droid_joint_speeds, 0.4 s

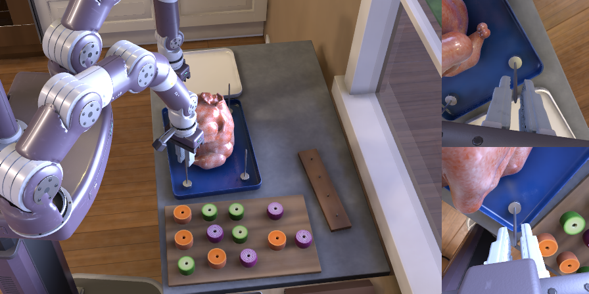R joints -58 60 27 67 0 27 -3, 302 198 932, 1 0 -100, 88 -48 0, 16. L joints 56 46 37 95 -19 1 24, 238 459 925, 0 1 -100, -87 49 0, 16. Torso joints 902. Base. Camera 465 -837 2195, -4 65 -76, 100 7 0

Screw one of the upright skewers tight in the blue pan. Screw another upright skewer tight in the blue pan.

[0.00, -0.01, 0.01, 0.01, 0.01, -0.02, -1.98, 0.82, 0.01, 0.00, 0.01, 0.00, 1.07, -0.01, 0.89, 0.83, 0.000, 0.000, 0.000, 0.000]
